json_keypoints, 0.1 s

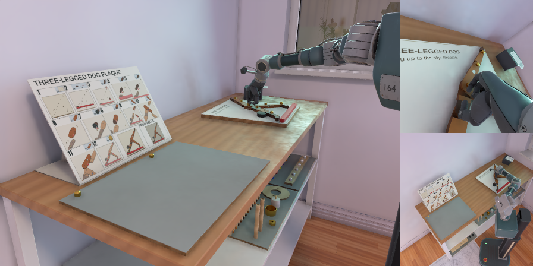R 70 -824 43, 0 16 -99, 4 -99 -16, 11, tips 17 28 106, 18 64 106, 6 43 74, -10 41 66, -21 39 59. Base. Camera 702 527 368, -24 -92 -31, -97 26 0
{"arm": {"points": [69.6, -843.3, 161.5, 69.3, -809.3, 45.4, 70.6, -839.6, 40.6], "thumb": [17.3, 28.0, 106.5], "index": [17.9, 64.1, 105.8], "middle": [6.5, 43.3, 73.8], "ring": [-10.3, 40.5, 65.6], "little": [-21.4, 39.4, 59.3]}, "base": [0.0, 0.0, 0.000]}

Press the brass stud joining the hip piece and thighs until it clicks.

{"arm": {"points": [69.9, -843.4, 149.7, 68.7, -806.5, 34.4, 70.0, -837.5, 28.8], "thumb": [17.1, 28.0, 106.5], "index": [16.9, 66.1, 108.8], "middle": [6.5, 43.4, 74.0], "ring": [-10.3, 40.2, 65.7], "little": [-21.5, 38.7, 59.8]}, "base": [0.1, 0.0, 0.001]}
